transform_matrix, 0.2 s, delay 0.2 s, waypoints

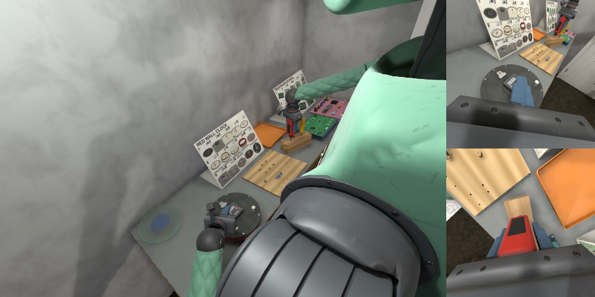R 578 -681 157, 1 0 -100, 93 -37 1, 49. L 493 -1 185, 45 -78 -42, -87 -50 0, 0. Base. Camera 68 314 888, 61 -52 -60, -72 -67 -16
right matrix: 0.369 0.929 0.012 0.578 0.929 -0.369 0.004 -0.681 0.008 0.009 -1.000 0.157; gripper: 0.049
left matrix: 0.214 -0.865 0.454 0.493 -0.366 -0.502 -0.784 -0.001 0.906 0.002 -0.424 0.185; gripper: 0.000
base: 0.000 0.000 0.000

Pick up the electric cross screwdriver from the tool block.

right matrix: 0.370 0.929 0.014 0.578 0.929 -0.370 0.006 -0.681 0.011 0.011 -1.000 0.159; gripper: 0.032
left matrix: 0.214 -0.866 0.452 0.492 -0.372 -0.500 -0.782 -0.001 0.903 -0.001 -0.429 0.186
